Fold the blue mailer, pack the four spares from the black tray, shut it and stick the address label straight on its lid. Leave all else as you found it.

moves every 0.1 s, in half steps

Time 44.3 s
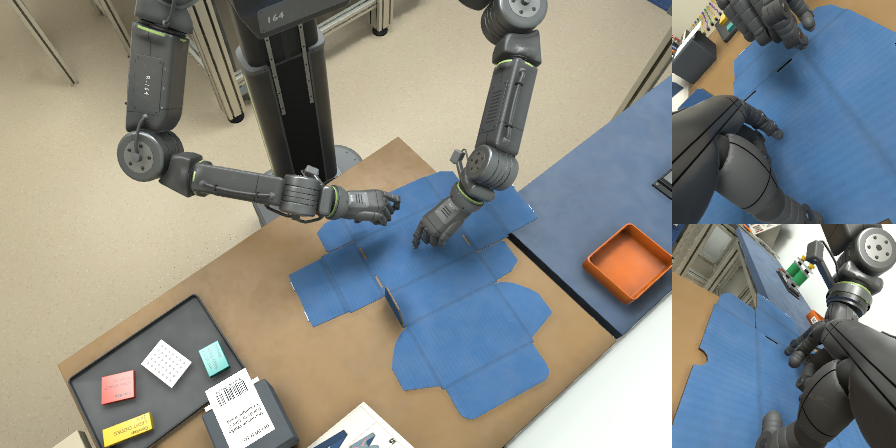C562 R503721375534594503594466510029t513511590i513568591m505537563r492534556l482532550e398683391 L531730367500600499586501552051t512504604i512418605m505463561r492466554l482467549e568660444

R428436451500506506500
R408466444500514512500
R396508446501524520500
R394540452501532524500e432464511
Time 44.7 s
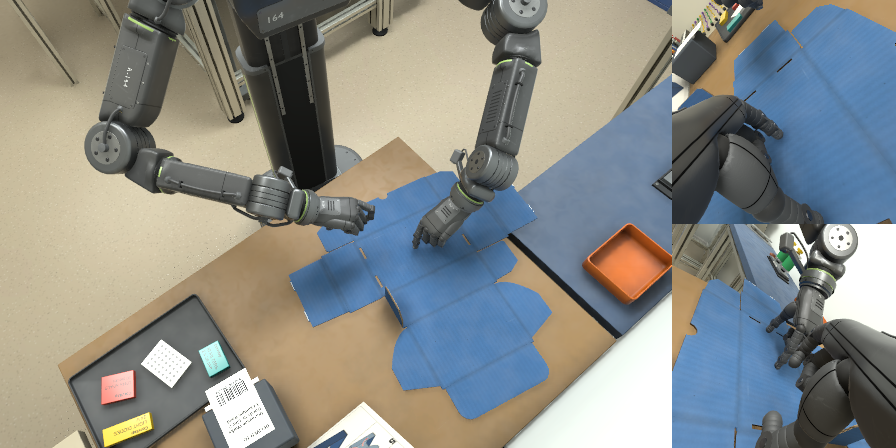C562 R488716366527596501596473502029t513511590i513568591m505537563r492534556l482532550e387675389 L531730367500600499586501552051t512504604i512418605m505463561r492466554l482467549e568660444

R410562464501530522500
R435572475501524518500
R463574485500514512500
R486568495
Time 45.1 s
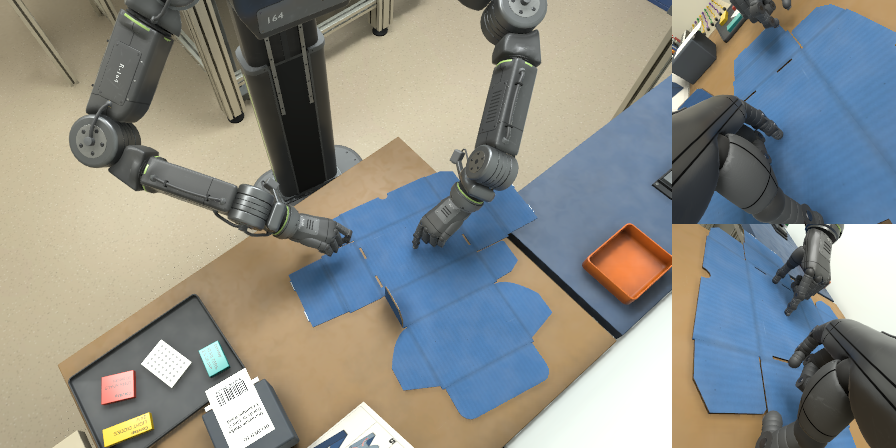C562 R477728362518598498598482489029t513511590i513568591m505537563r492534556l482532550e380673392 L531730367500600499586501552051t512504604i512419605m505463561r492466554l482467549e568660444

R500550500
R508530504
R520514509
R531506515
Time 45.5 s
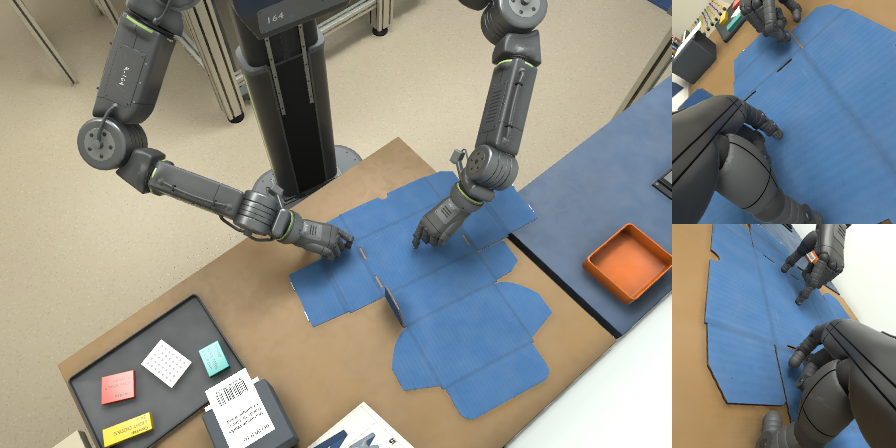C562 R479733363518598498598482488028t512511590i513568591m505537563r492534556l482532550e382676393 L531730367500600499586501552051t512504604i512419605m505463561r492466554l482467549e568660444

R529502515
R520500509
R514500505t502501500
R512496506t504502500 Lm500500501r500500501
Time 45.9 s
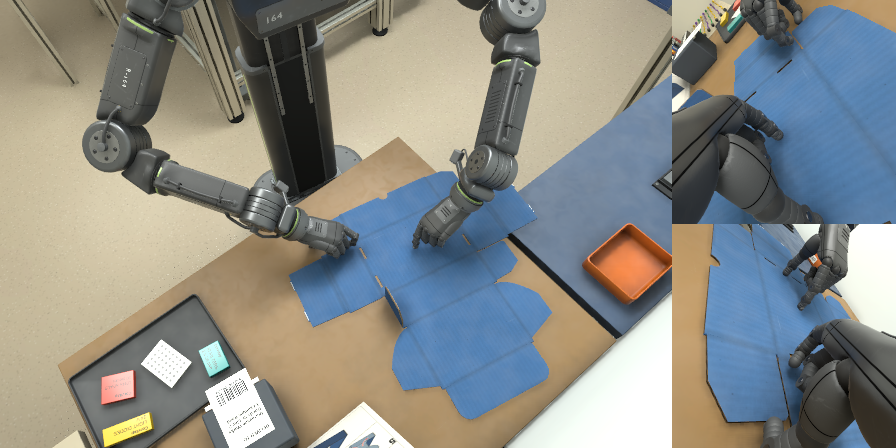C562 R481732364517599498598483489031t510508591i513568591m505537563r492534556l482532550e384677393 L530730367499600499586501552051t512505604i512419606m505463561r492466554l482467549e568660444

R512490506500500498500
R512482506500500496500t505504499
R514470507500498492500
R518458509500496488500t505505498
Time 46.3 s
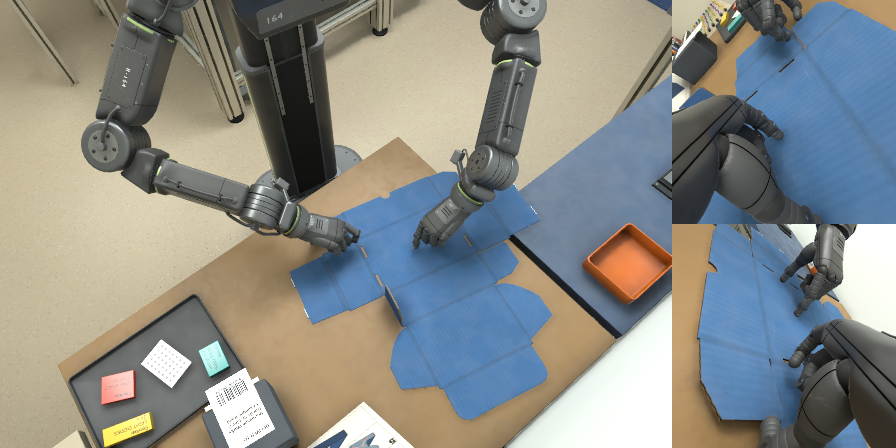C562 R482729364519598498598481489031t512509592i513568591m505537563r492534556l482532550e384677392 L531730367499600499586501552052t511506604i512419605m505463562r492466555l483467549e568660444

R525452513499494486500t504505498
R531452515500490488500t501502499
R535452521500488490500t498499500
R543458524500486490500 Lt502496501m500500499r500500499
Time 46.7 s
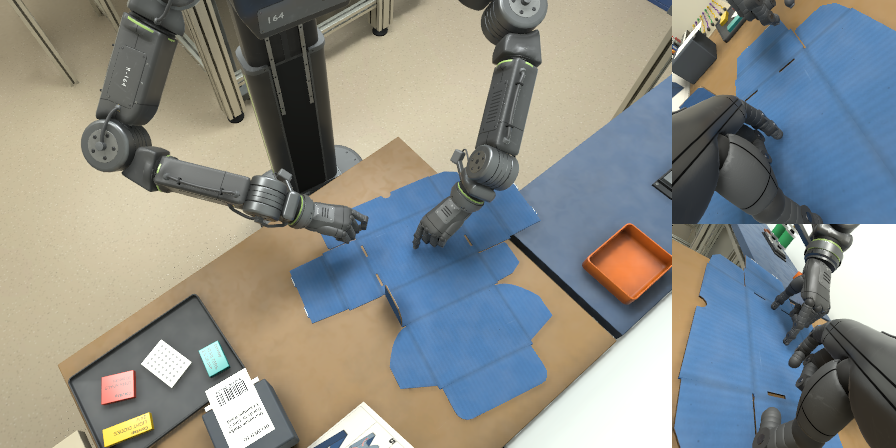C562 R487722367526597499596474495028t514512590i513568591m505537563r492534556l482532550e384676391 L531730367500600499586501552052t511505604i512418605m505463562r492466555l483467549e568660444

R551470528500486490500
R557486530500484490500t499499500
R559504532500484492500 Li501502500
R557516532500486492500
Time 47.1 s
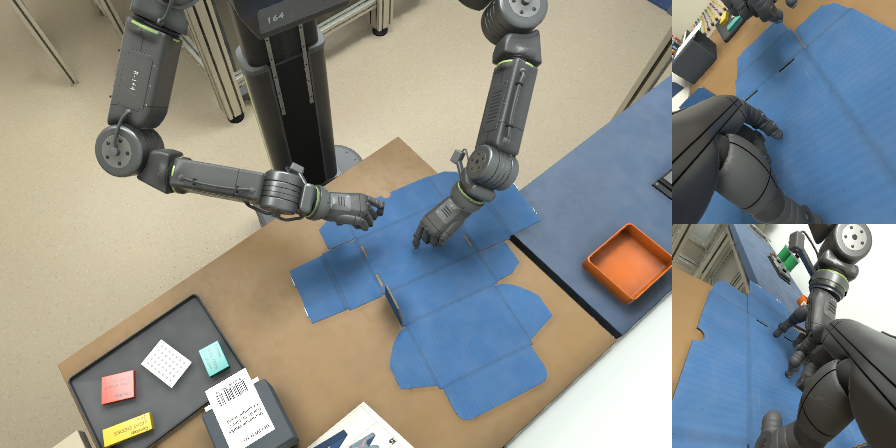C562 R497719372531595501595469503029t513511590i513568591m505537563r492534556l482532550e390678390 L531730367500600499586501552052t511505604i512418605m505463561r492466554l483467549e568660444

R553524530500488492500
R547530526500490492500
R539536520
R531540517 Lt501497501
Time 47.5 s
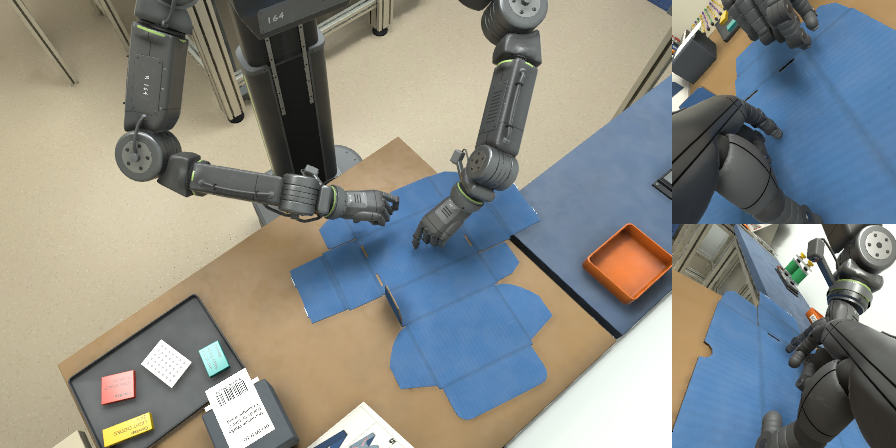C562 R504725376534594503594466508029t513511590i513568591m505537563r492534556l482532550e397682391 L531730367500600499586501552052t511505604i512418605m505463561r492466554l483467549e568660444

R522538511
R516534507500500500500 Li500501501
hold
R504512502 Lt502495501i501503501
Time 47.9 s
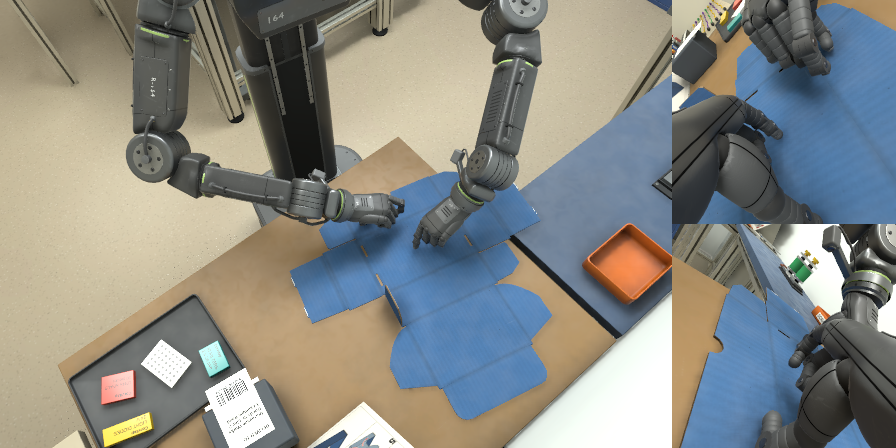C562 R507729377534594503594466509029t513511590i513568591m505537563r492534556l482532550e400685392 L531730367500600499586501552052t511505604i512418605m505463561r492466554l483467549e568660444

Lt502491501i501507501m500500498r500500499l500499499
Lt502487501i501511501m500500497r500500498l500500498
Lt502486502i501512502
Lt502488502i501510502m500500497r500500498l500500498
Lt502491501i501507501r500500498l500500498
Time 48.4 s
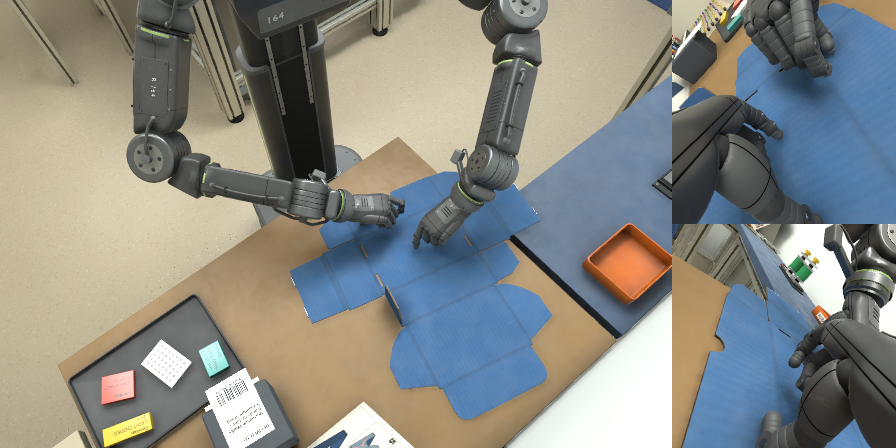C562 R507730377534594503594466508029t513511590i513568591m505537563r492534556l482532550e400685392 L531730367500600499586501552052t511505604i512418606m505463557r492466552l482467547e568660444

Lt502492501i501506501m500500497r500500498
Lt502489502i501510501r500500498l500499498
Lt502490502i501508501
R494486498 Lt502493502i501506501r499499499
R486462495 Lt502494501i501504501m500500501
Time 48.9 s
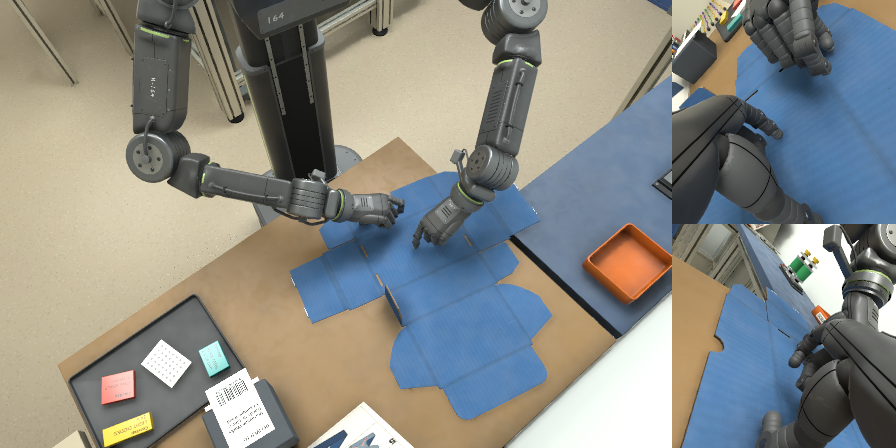C562 R506729377534594503594466508029t513511590i513568591m505537563r492534556l482532550e400685392 L531730367500600499586501552052t511505604i512418605m505463555r492466549l482466545e568660444

R467442485 Lt502493501i501505501m500500502r500499501l500500501
R441434474 Lt502490501i501508501m500500501
R418446461500506504500 Li501509501r500499499l500499500
R402468454500514510500 Lt501491501i500507501m500500499
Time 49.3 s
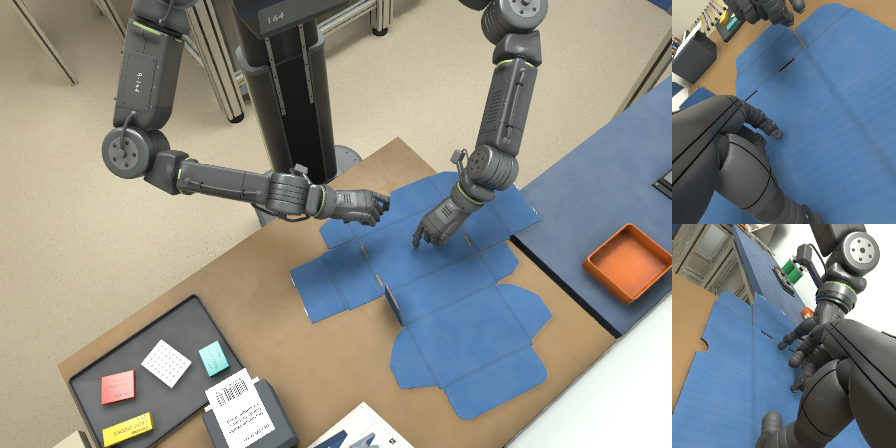C562 R497719373533594502594467507029t513511590i513568591m505537563r492534556l482532550e392680390 L531730367500600499586501552052t511505604i512418605m505463556r492465550l482466545e568660444

R402494452503522518500 Lt501493501i500506501r500500499
R406514454503530524500 Lt501494501i500504501m500500501r500501501l501501501
R422534459501530524500 Lt502495501i501503501m500500502r500501502
R441550468501526520500 Lm500500503r500501502l500501502
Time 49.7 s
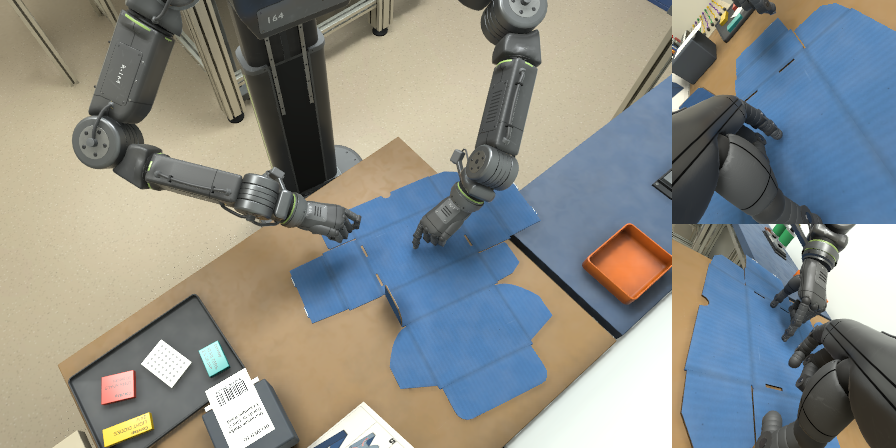C562 R482722366522598499597478492029t513511590i513568591m505537563r492534556l482532550e381674391 L531730367500600499586501552052t511505604i512418605m505463557r492465550l482466546e568660444

R463560479501518514500 Lt502496501i501502501r500500502
R482564491 Lm500500502r500500502l500500502
R498554496 Lm500500502r500500502
R504540502500502502500 Lt502497501
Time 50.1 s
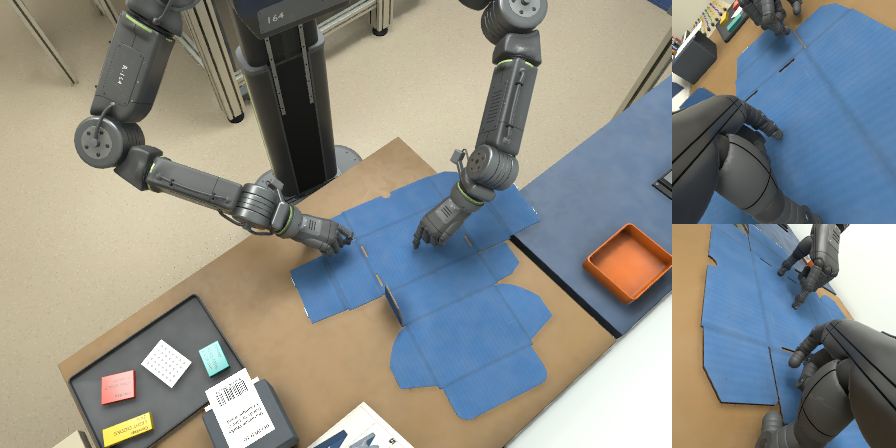C562 R478731364518598498597482486029t513511590i513568591m505537563r492534556l482532550e381676393 L531730367499600499586501552052t511505604i512418605m505463559r492466553l482466548e568660444

R506522502 Lt502495501i501503500
R504512502 Lt502494502i501504501
Li501505501m500500499r500500499l500500499
Lt502494501i501504501
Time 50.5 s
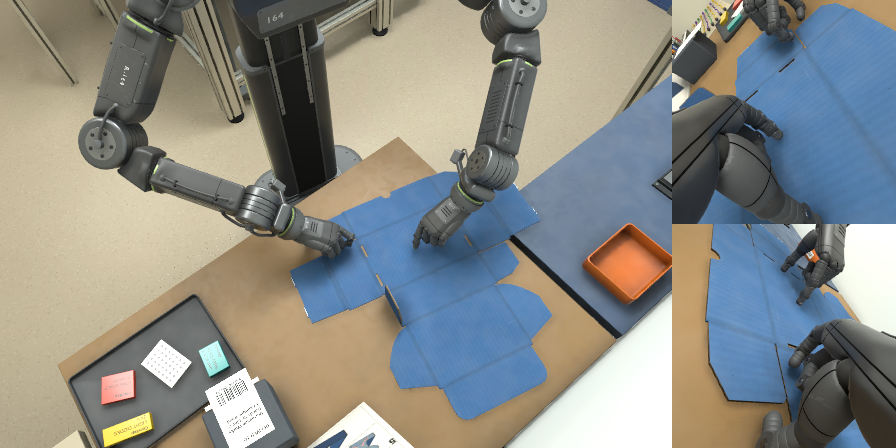C562 R479733364517599498597483485028t512511590i513568591m505537563r492534556l482532550e382677394 L531730367500600499586501552052t511505604i512419605m505463559r492466552l482466547e568660444

Lt502493501i501506501
Lt502487501i501511501m500500498r500500499
Lt502481501i501517501m500500497r500500498l500500498
Rt501499500 Lt502484502i501514502
Lt502489502i501510502m500500497r500500498
R506504502500500502500 Lt502492501i501507501r500500498l501499498
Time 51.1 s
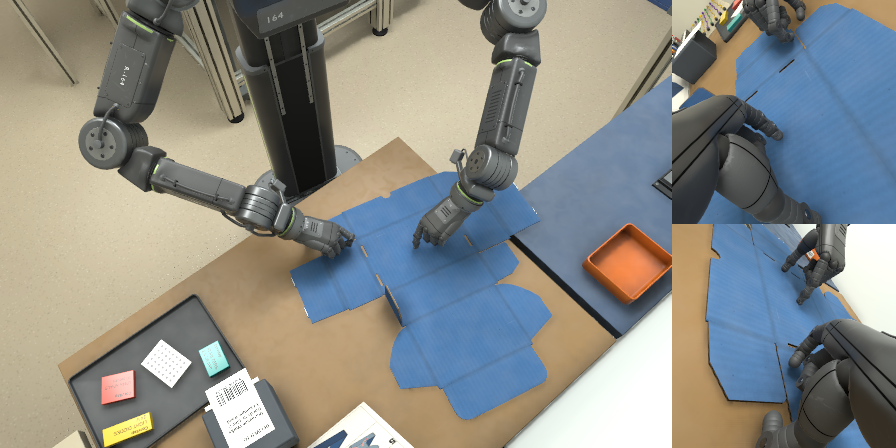C562 R479733364517599498597483485028t513511590i513568591m505537563r492534556l482532550e382677394 L531730367500600499586501552049t511503604i512420606m505463556r492466550l482466545e567660444

R510504504500500506500t501498501 Lt502494501i501505501r500499499
R514504505500500508500 Lt502491501i501508501l500499499
R516504505500500508500 Lt502492501i501507501r500499499
R514504505 Lt502494501i501505501
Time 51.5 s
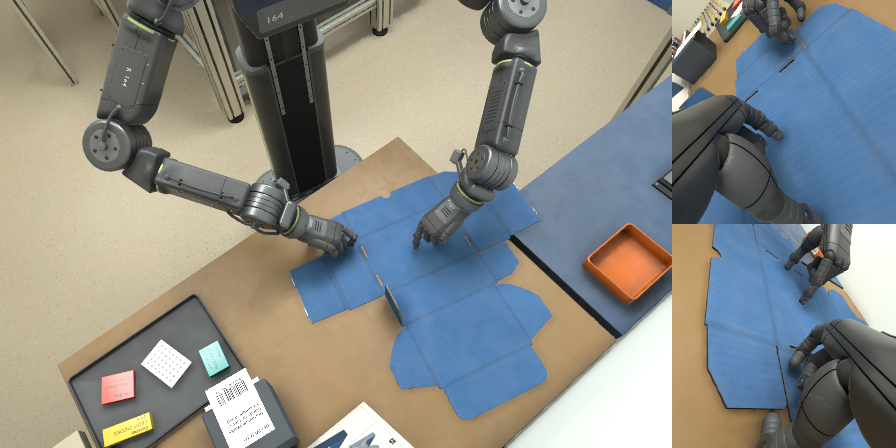C562 R480733364513599498598487485030t512510591i513568591m505537563r492534556l482532550e384678393 L531730367500600499586501552049t511503604i512419606m505463555r492465549l482465544e568660444

R512504506t501500500 Lt502495501i501504501m500500501r500500501l500501501
Lt502496501i501503501m500500502l501501502
Lt502497501i501502501m500500503r500501503
Li501502500m500500503l500501502
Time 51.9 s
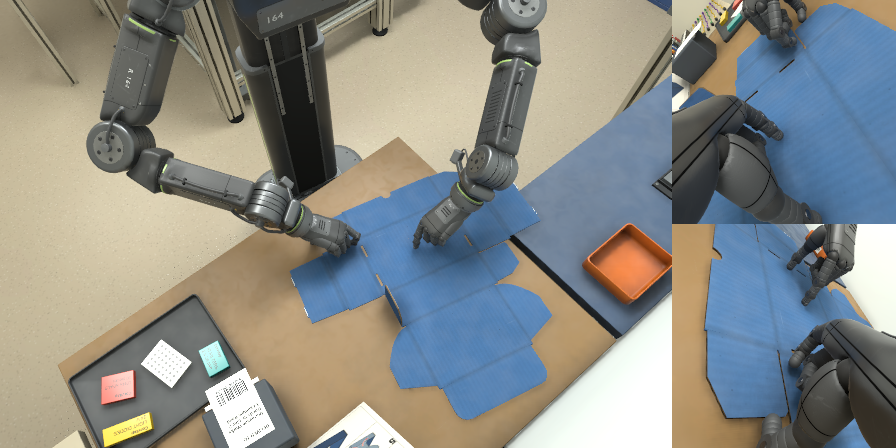C562 R481733365512599498598488485030t512509591i513568591m505537563r492534556l482532550e385678393 L531730367500600499586501552049t511503604i512420606m505463557r492465550l482466545e568660444

Rt502501500 Lt502495501i501504500
Lt502490501i501508501m500500499
Lt502488501i501511501m500500498r500499498l500499499
R504504502502500502500t502501499 Lt502491501i501508501r500500498l501499498
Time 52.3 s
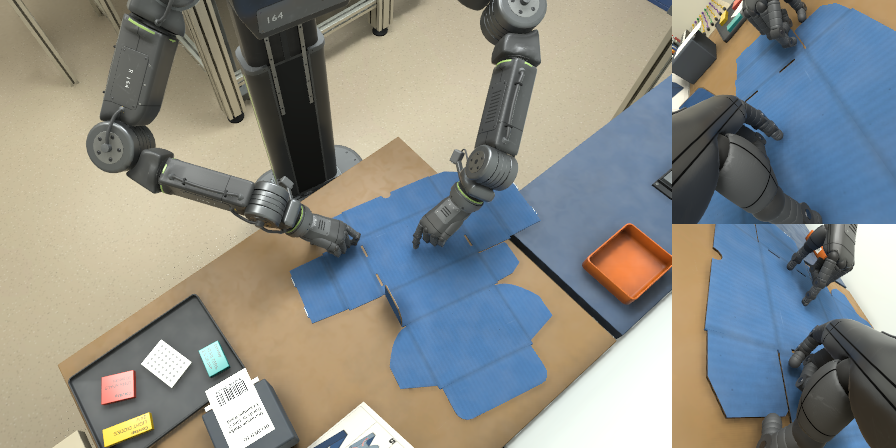C562 R481733365512599498598488485030t512510591i513568591m505537563r492534556l482532550e385678393 L531730367500600499586501552050t511503604i512419605m505463557r492465551l482466546e568660444

R506506504502500506500t502502499 Lt502493501i501506501m500500498
R508506504 Lt502495501i501504501r499500499
R508506504500500504500t503502499 Lt502496501i501503501m500500501r499500500
R508504504500500498500 Li501502501r500500501l500500501
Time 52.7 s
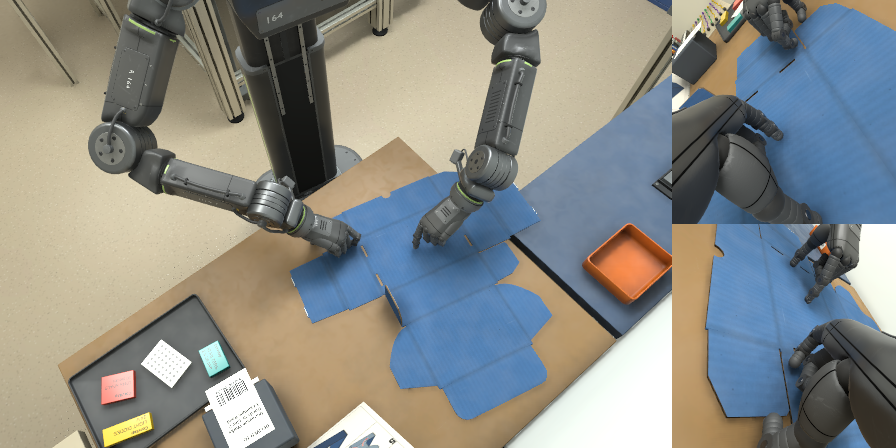C562 R481733365509600498599491485029t512510591i513568591m505537563r492534556l482532550e386678392 L530730367500600499586501552050t511504604i512420606m505463556r491465550l482466545e568660444

R508500504500500492500 Lt502497501m500500503r500500502l500500502
R508496504499500486500 Li501501500r500500503
R508494504497500482500t504502499 Lm500500502l500501502
R506492504497500482500 Lt502492501i501505501
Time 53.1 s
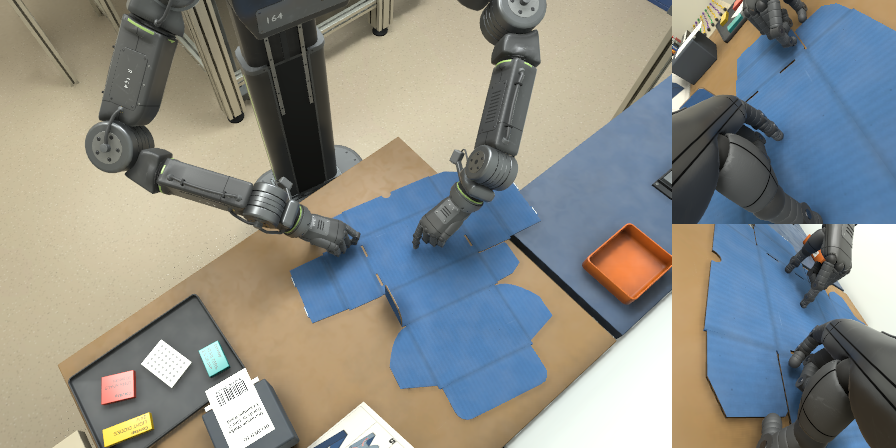C562 R481733365515599498598484486030t512510591i513568591m505537563r492534556l482532550e385678393 L530730367500600499586501552050t511504604i512420605m505463559r492466552l482467547e568660444

R506490504497500484500 Lt502490501i501508501m500500498r500500498l500500499
R506490504498502488500 Li501507501
R508492504500502492500t504503499 Lt502491501i501506501
Lt502493501i501504501m500500498r500499498l501499498
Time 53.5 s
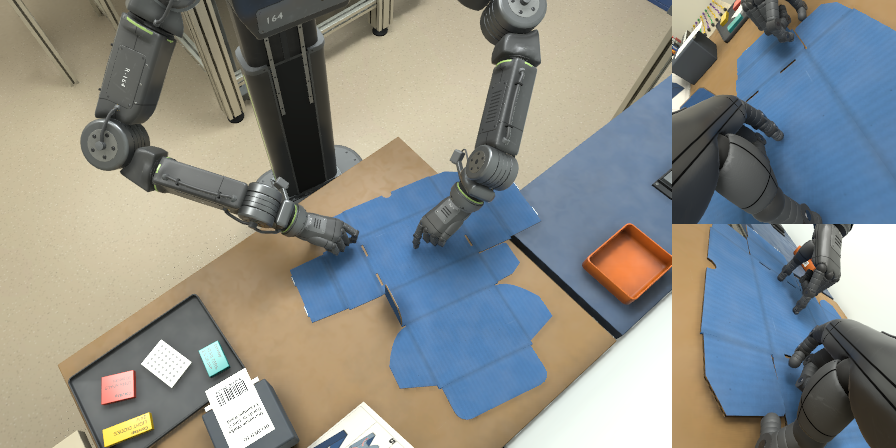C562 R481731365521598496597478486030t513509591i513568591m505537563r492534556l482532550e382678394 L531730367500600499586501552050t511504604i512420606m505463557r492466550l482466546e568660444

Lt502495501i501503501m500500499r500499499l501500499
R508498504500500498500t503504498 Lt502496501i501502500m500500501r500500501l501500500
Li501501500m500500502l500501502
Lt502497501m500500503r500501502
Lt502497501i501500500r500500502l500500502
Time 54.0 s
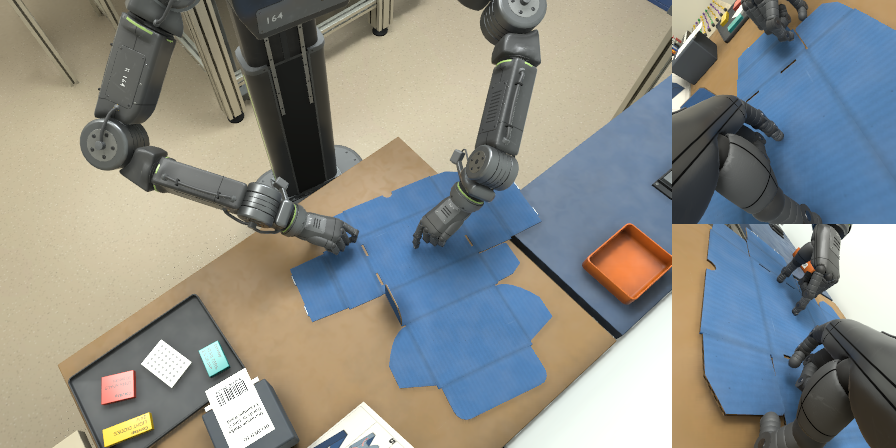C562 R481731365522597497596478486030t513510591i513568591m505537563r492534556l482532550e382678394 L531730367499600499586501552050t511504604i512421605m505463558r492466551l482467547e568660444

R510494504500500502500t502504497 Li500499500m500500502r500500502
R514486505502500506500 Lm500500502l500500502
R518474507500498502500t502504497 Lt502495501i500501501m500500501l500500501
R520462509500496496500 Lt503493501i501504501
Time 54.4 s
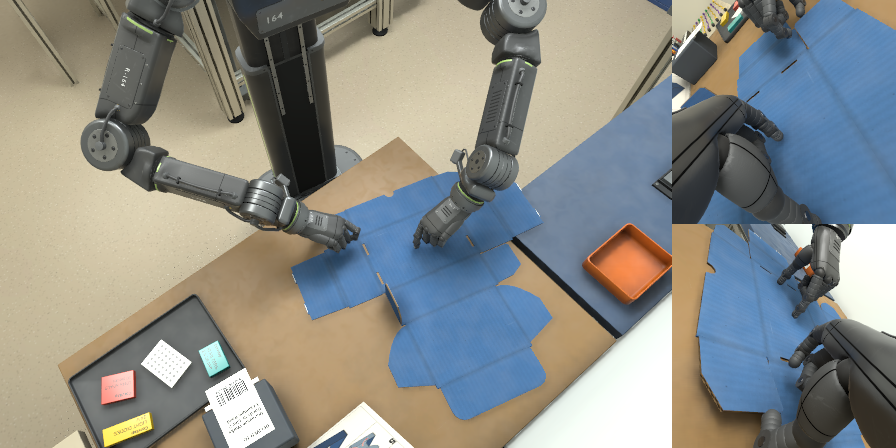C562 R483729366521598497597479487026t515513590i513568591m505537563r492534556l482532550e383678394 L531730367499600499586501552051t510505604i512420606m505463560r492466553l482467548e568660444

R529454513500492490500 Lt503491501i501505501m500500498r500500498l501500498
R531450515500490490500t499497500 Lt503490502i501507501m500500497
R537454521500488490500t498496501 Li501507501r500500498
R545460524500486490500 Lt503493501i501505501m500500497r500500498l500500498
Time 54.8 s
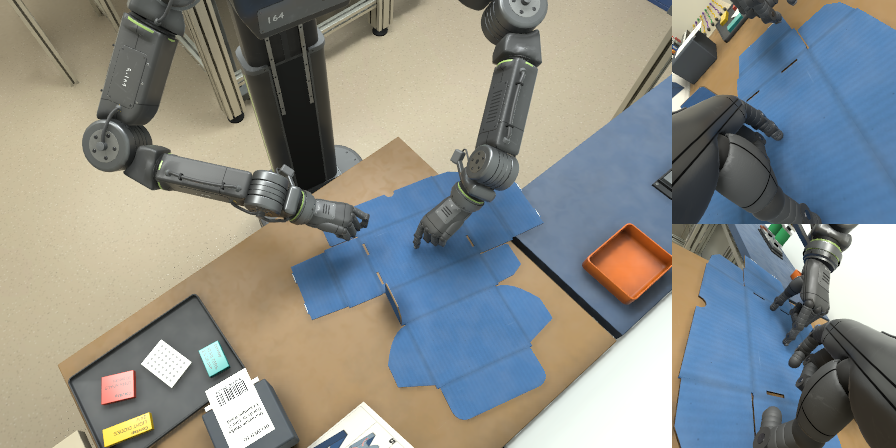C562 R488721368526597498596474492027t514512590i513568591m505537563r492534556l482532550e384677392 L531730367500600499586501552050t510504604i512420605m505463557r492466551l482467546e568660444

R555474528500486490500 Lm500500499l500499499
R559488530500486490500t499499500 Lt503490501i501508501m500500499r500499498l500499499
R561504532500484492500 Lm500500499l500499499
R559514530500486492500 Lt503492502i501505501
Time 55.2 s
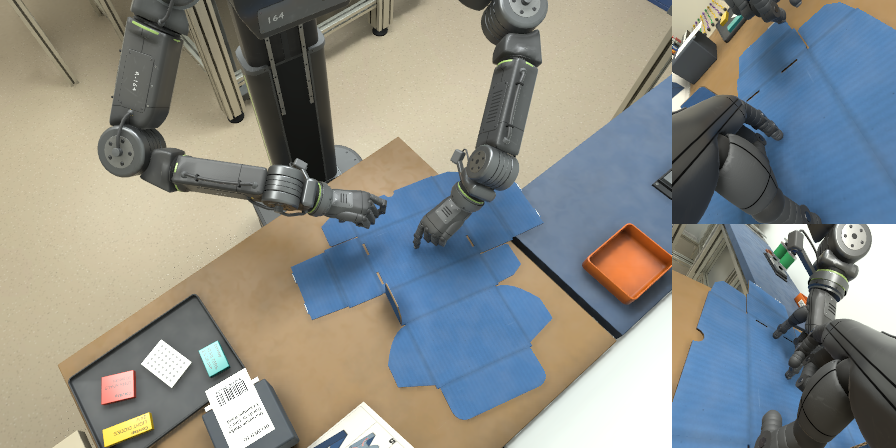C562 R498719373531595500595469500028t513511590i513568591m505537563r492534556l482532550e390679391 L531730367500600499586501552051t510504604i512420605m505463556r492465549l482466545e568660444

R555526528500486492500 Lt503494502i501504501
R549532524500490494500 Lt503495501i501503500m500500501r500500501l500501501
R539538518500494496500 Li501503501m500500502r500501502
R531540515 Lt503490501i501507501
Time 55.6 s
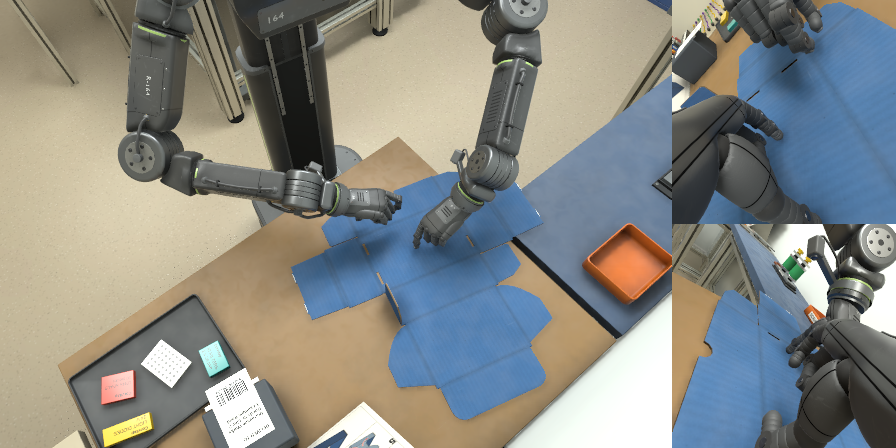C562 R506725377534594502594466505028t513511590i513568591m505537563r492534556l482532550e397683391 L531730367500600499586501552051t510504604i512420605m505463557r492465550l482466546e568660444

R522538509 Lt503489502i501509502m500500499r500500499l500500499
R514532507 Lt503491502i501506501l500499499
R508522504 Lt503493501i501505501
Lm500500501
